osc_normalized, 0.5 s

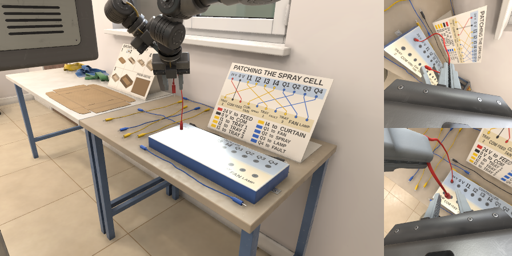R 498 49 980, 40 35 -85, 70 -71 5, 36. L 518 92 1069, 61 -37 -70, 50 -50 71, 2. Base. Camera -85 -599 1208, 66 64 -40, 70 -72 1

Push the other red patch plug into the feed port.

[0.005, 0.001, -0.006, 0.000, 0.000, 0.000, 1.00, 0.000, 0.000, 0.000, 0.000, 0.000, 0.000, 0.99, 0.000, 0.000, 0.000]
